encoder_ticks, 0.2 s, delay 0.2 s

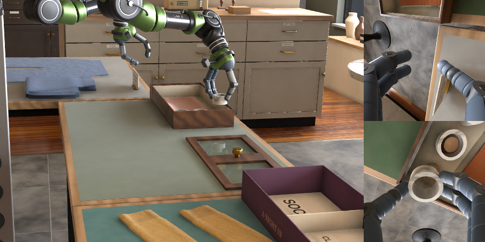R joints -21 25 58 -41 -79 -91, 611 -97 101, 0 0 -100, -48 88 0, 38, tips 0 -28 145, 12 28 146, -12 28 147. L joints 25 -6 107 -3 -105 -32, 459 358 153, 56 -6 -83, -82 9 -56, 35, tips 0 27 146, 12 -26 146, -12 -26 146. Torso joints 767. Base. Camera -121 -1893 545, 31 91 -27, 95 -31 2
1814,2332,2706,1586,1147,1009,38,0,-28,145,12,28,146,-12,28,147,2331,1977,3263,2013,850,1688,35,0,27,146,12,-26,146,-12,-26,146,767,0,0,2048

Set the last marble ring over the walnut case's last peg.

1796,2352,2664,1588,1131,1060,24,0,-17,142,12,19,144,-12,20,145,2332,1977,3264,2013,851,1688,35,0,26,146,12,-26,146,-12,-26,146,767,0,0,2048
